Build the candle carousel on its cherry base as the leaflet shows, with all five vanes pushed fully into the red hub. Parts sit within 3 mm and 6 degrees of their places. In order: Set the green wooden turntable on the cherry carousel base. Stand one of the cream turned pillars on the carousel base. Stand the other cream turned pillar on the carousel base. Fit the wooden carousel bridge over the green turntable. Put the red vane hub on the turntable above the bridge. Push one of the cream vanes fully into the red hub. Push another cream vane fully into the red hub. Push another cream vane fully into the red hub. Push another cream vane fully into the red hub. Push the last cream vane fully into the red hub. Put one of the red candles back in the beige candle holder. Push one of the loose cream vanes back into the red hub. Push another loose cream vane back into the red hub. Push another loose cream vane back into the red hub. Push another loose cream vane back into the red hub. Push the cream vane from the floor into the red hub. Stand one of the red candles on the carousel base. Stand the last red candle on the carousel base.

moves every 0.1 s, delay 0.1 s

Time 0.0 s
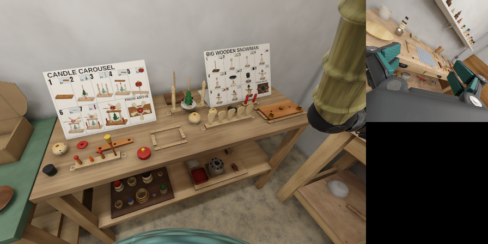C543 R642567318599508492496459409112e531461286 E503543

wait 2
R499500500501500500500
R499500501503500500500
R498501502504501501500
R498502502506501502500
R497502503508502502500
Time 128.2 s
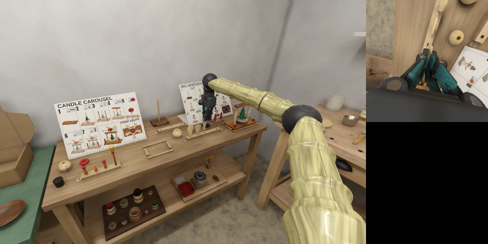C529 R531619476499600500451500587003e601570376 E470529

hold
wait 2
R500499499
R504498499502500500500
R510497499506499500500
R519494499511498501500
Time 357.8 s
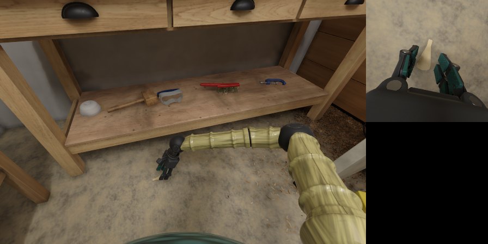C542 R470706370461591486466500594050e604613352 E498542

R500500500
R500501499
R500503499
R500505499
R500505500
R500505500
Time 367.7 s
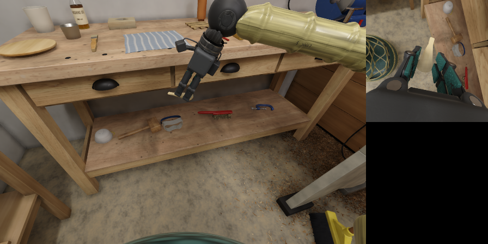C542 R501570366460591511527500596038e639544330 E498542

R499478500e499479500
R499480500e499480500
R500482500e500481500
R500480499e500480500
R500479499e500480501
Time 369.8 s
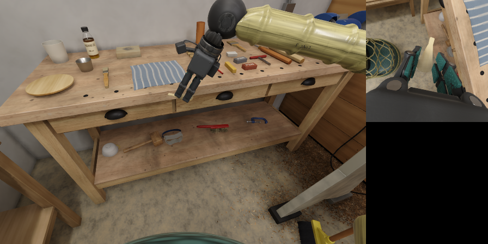C542 R501572366460591511527500596038e639543330 E498542

R500495500e499494500
R500488500e500487500
R499481499e499481501
R499477499e499477501
R500473500e499475500
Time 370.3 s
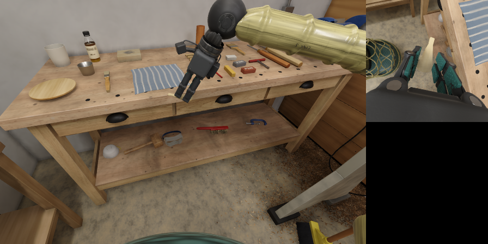C542 R501572366460591511527500596038e639544330 E498542

R500472500e499475500
R499474500e499476500
R499478500e499478500
R500481500e500480500
R500479500e500479500
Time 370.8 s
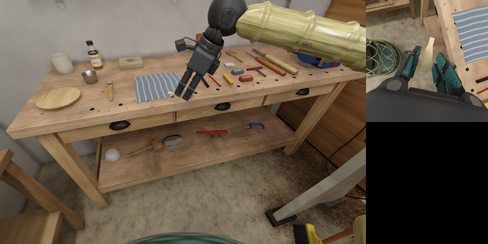C542 R501570366460591511527500596038e638543330 E498542

R500478500e500478500
R499478500e500478500
R499482500e500480500
R500488500e500485501
hold
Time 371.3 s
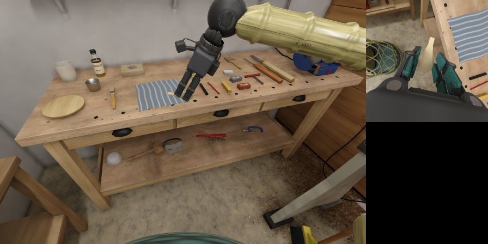C542 R500571366460591511527500596038e638543330 E498542

hold
R500500499
hold
hold
R499499500
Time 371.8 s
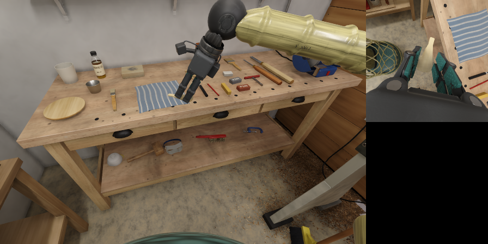C542 R501572366460591511527500596038e639543330 E498542

B499500505
B497500513
B494500522
B492500531
R498499499 B490500540
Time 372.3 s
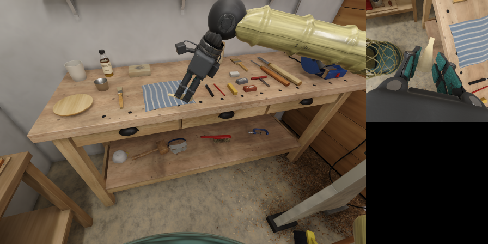C542 R501572366459591511527500596038e640543329 E498542

B488499549
R498500500 B486499556
B484499561
B483499567
B482499571
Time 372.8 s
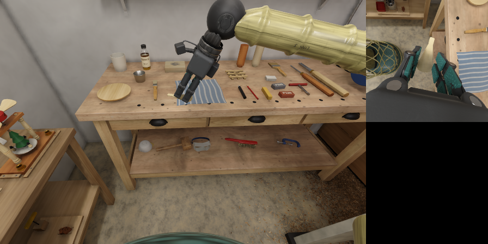C542 R500572366460591511527500596038e641543328 E498542

R499500500 B481499575
B480499578
R499499499 B479498580
B480498580
B480498578
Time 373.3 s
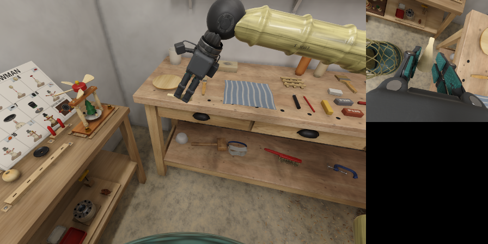C542 R500572366460591511527500596038e642543327 E498542

B480498576
B481499573
B483499569
B484499565
B485499560
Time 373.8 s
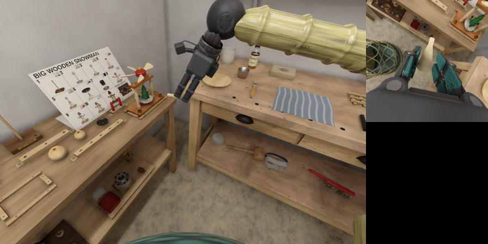C542 R500572366460591511527500596038e641543327 E498542

B487499552
B488499544
R501500500 B490499536
B493499528
R501500500 B496499519
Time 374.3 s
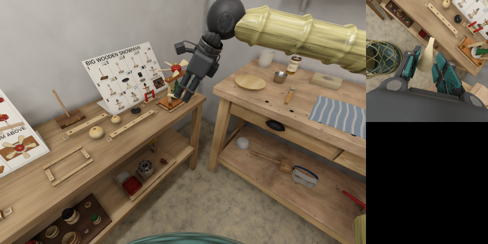C542 R500572366460591511527500596038e640543329 E498542

B498500510
R501500500
hold
hold
R500500501
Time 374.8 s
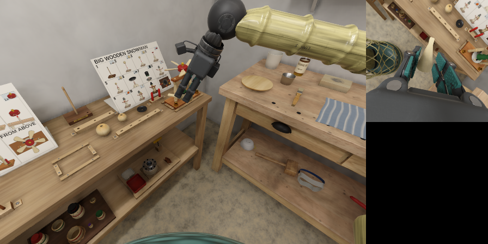C542 R501572366460591511527500596038e639543330 E498542

R502501507501500499500
R505502515503500498500
R510504528505500497500
R515506540507500496500
R517507546508501495500
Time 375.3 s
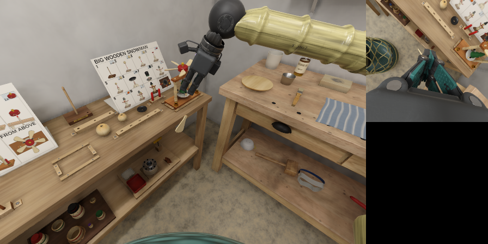C542 R504573376463591516527494596000e639543330 E498542

R513506537506501496500e498504503
R505502517
R501500503502500499500
hold
hold
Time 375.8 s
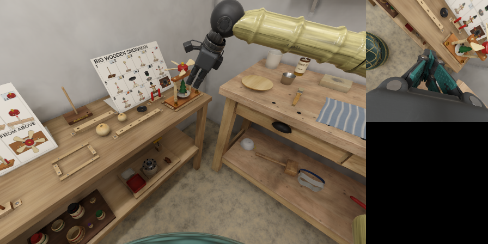C542 R508575388467592523527486595000e638544331 E498542

hold
hold
hold
hold
hold
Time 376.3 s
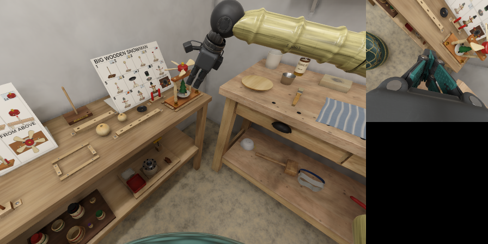C542 R508575388467592523527486595000e638544331 E498542

hold
R501507498500501500540
R502517497501502501540
R504530495503504502540
R507542492503506502537
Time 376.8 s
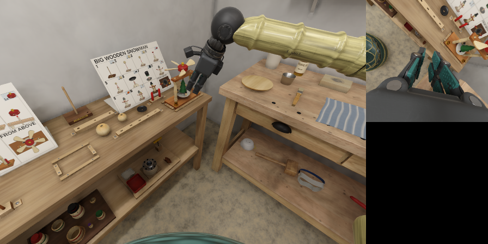C542 R509580387467591525529485594032e640546330 E498542

R508549490503507503500e517524491
R507551490504507503500e517526491
R507552490504507503500e516526491
R507551490504507503500e513526492
R507551491504507503500e513527492
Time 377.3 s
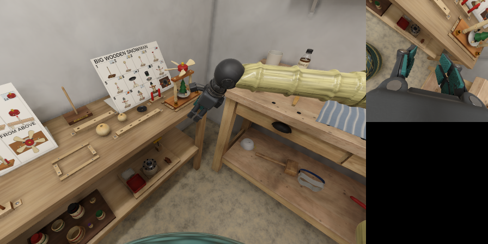C542 R513608382466587535542481588056e648558326 E498542

R506552491504507503500e509526494
R505552492504507503500e506529496
R503552492504507503500e503532498
R502553493504507503500e501532500
R501553494504507503500
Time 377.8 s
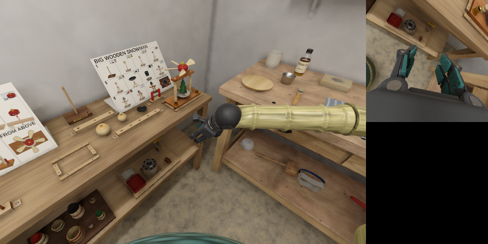C542 R516636378466582546555477580056e652573323 E498542

R499551495504507503500
R498553495504508503500e495540502
R498553496505508503500e494545500
R498553496505507503500e493543499
R498553496505508503500e493543498
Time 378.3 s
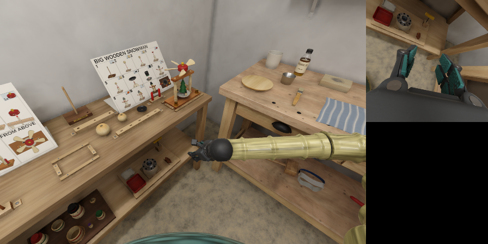C542 R515666375469576557567475570056e650594323 E498542

R498554496504508503500e490544497
R498554496504508503500e490543496
R499553496505508503500e489543494
R497553496505507503500e487543493
R496553497505507503500e485543492
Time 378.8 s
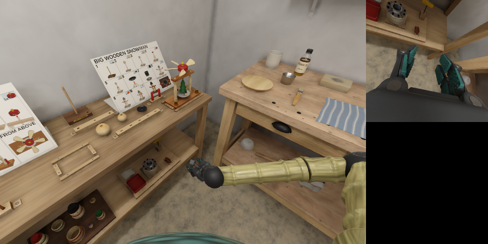C542 R514696373474569567578475557056e645617322 E498542

R495553497505508503500e482543493
R492552497505508503500e479543493
R489551497504508503500e476543493
R487551498504508503500e473543493
R484550499505508503500e469543493
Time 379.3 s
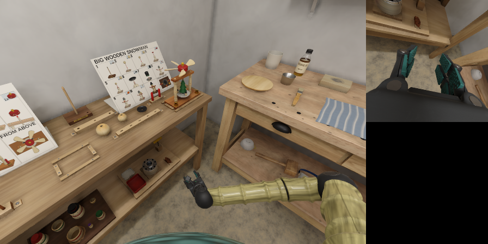C542 R510725371480562576587476543056e635641318 E498542

R482549499505508503500e466543492
R480548499505508503500
R478548499504508503500
R478549499504509503500
R478549499505509503500
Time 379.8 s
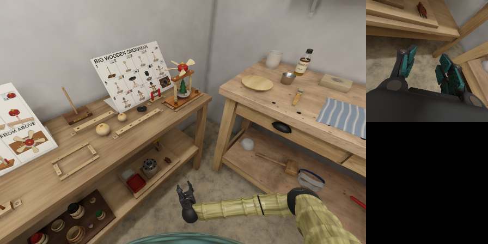C542 R499752370488555583594479527056e616663313 E498542

R478548499505508503500e454536485
R477548499504508503500e452534483
R477548499504508503500e449531483
R478548499504508503500e446529483
R478547499504508503500e444526483
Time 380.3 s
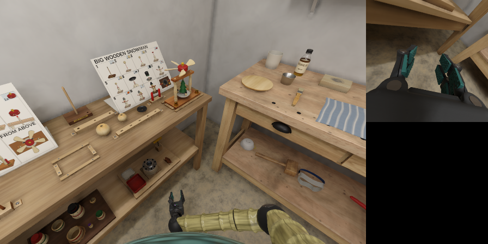C542 R487779369498547589598484510056e590683305 E498542

R479545499503508503500e442522482
R482538500503507502500e447517483
R486530500502505502500
R491521500501504501500
R495512501
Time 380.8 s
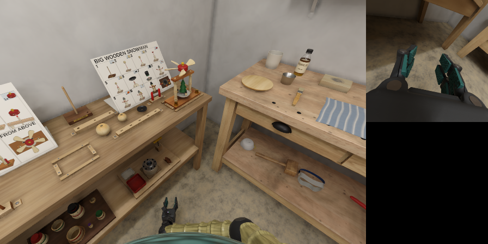C542 R477799369507541591599489498056e561694296 E498542

R497505500500501500500
hold
hold
hold
E493500
E473503
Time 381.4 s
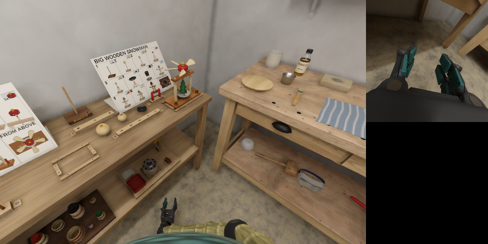C542 R476802369508540591599489496056e556694294 E498542

E442507
E409511
E381514
E362516
E355517
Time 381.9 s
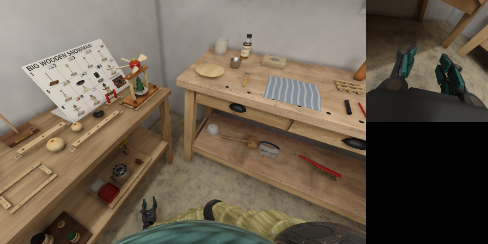C545 R430801353477541589595489529056e531694310 E478544

E359516
E374515
E400512
E435508
hold
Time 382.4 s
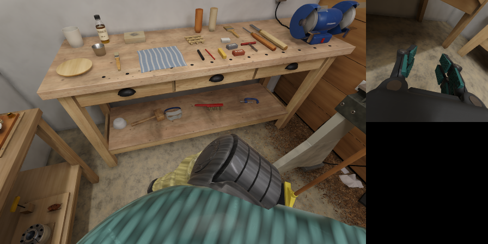C550 R366799277424541551551489585056e470692311 E437549

hold
hold
hold
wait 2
R500500501
R502501503499502500500
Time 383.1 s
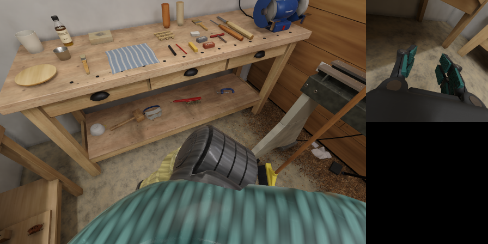C550 R362799261419541542541489590056e460692307 E430550

R505501505499506500500
R509502508500510500500
R513504512500514501500
R516504515500516501500
R517504516500517501500
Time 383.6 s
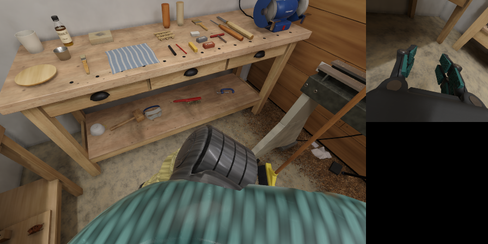C550 R365800265425541553554490584056e462693304 E430550

R517504516500518501500
R517504515500518501500
R518504516500518501500
R518504515500518501500
R517504515500518500500
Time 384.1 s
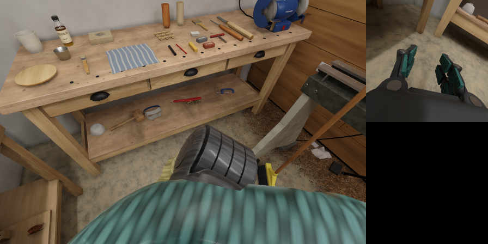C550 R375802274446540574578491562056e465695295 E430550

R518504516500518500500e502501481
R518504515500518501500e501501481
R518505515500518501500
R517504515500518501500
R517504515500518501500
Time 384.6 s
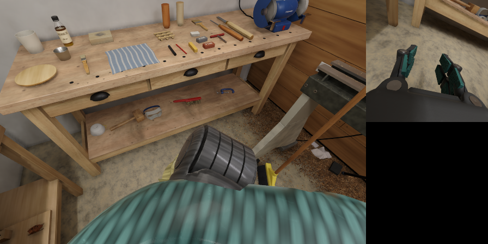C550 R384805282473540587594492533056e465696286 E430550

R518504515499518500500
R517504514499518500500
R515504513500516501500
R512502510500513501500
R509501507500509500500e490495497
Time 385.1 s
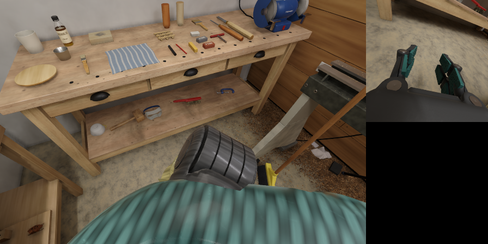C550 R394808290502541591600494501056e461694280 E430550

R505501505500506500500e491496498
hold
R501500500
hold
hold
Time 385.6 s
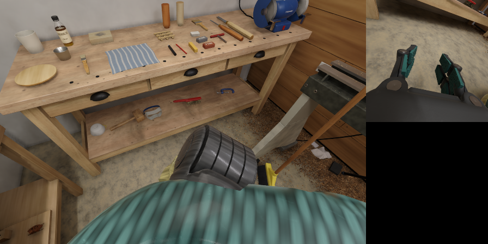C550 R397808293511541591599494491056e458693279 E430550

E501500
E511500
E530500
E556500
E583500
E609500
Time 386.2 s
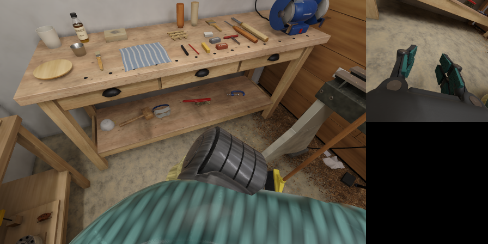C550 R404808303520541589598494480056e464693283 E436550

E631500
E649500
E663500
E670500
E673500
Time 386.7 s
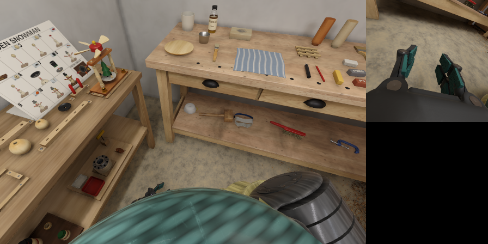C550 R475808348574541554561494421056e507693294 E477550

E670500
E662500
E648500
E629500
E607500
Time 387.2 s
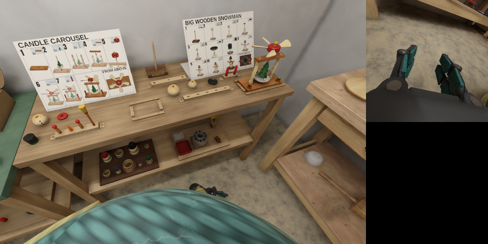C550 R578808322588541474475494403056e554693263 E530550

E581500
E553500
hold
hold
hold
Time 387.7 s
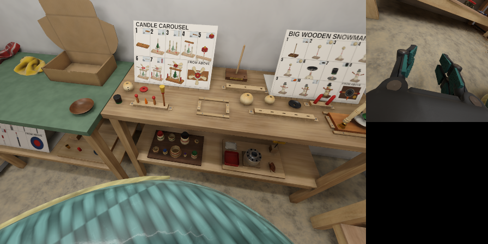C550 R609808281569541440437494423056e563693238 E554550

hold
hold
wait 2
R501500503500498500500
R501499506500495500500
R501499511499490500500
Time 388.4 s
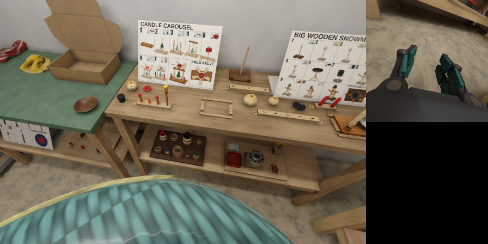C550 R610808281570541441438494422056e563693237 E555550

R501499514498485499500
R501498517499483499500
R501498518499482499500
R501498519499482499500
R501498518499482499500
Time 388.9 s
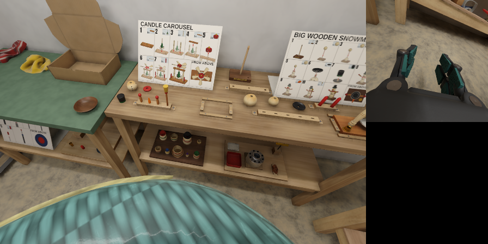C550 R610807290584538463463493408056e565694232 E555550

R501498519499482499500
R502498519498482499500
R502498519498482499500
R501498519499482499500e511501487
R501498518499482499500e513500486
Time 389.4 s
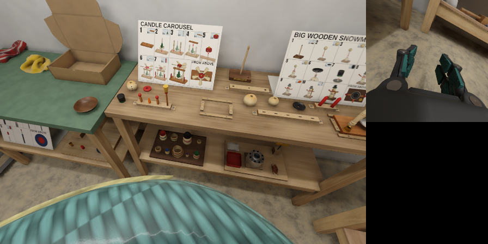C550 R611806300593536492495490401056e570695226 E555550

R501498518499481499500e516498489
R501498519499481499500e517496491
R501498519499482499500e517496491
R499498519499482500500
R498499517499482500500
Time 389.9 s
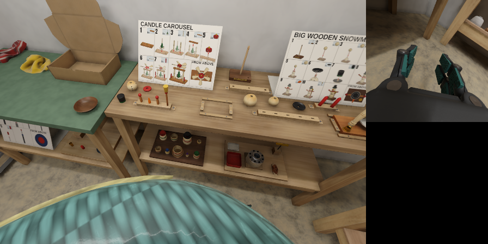C550 R611805310591534523529488405056e578694221 E555550

R495499516500481500500
R493499515501481500500
R492499514501482500500
R489500514501482500500
R489500513501482500500
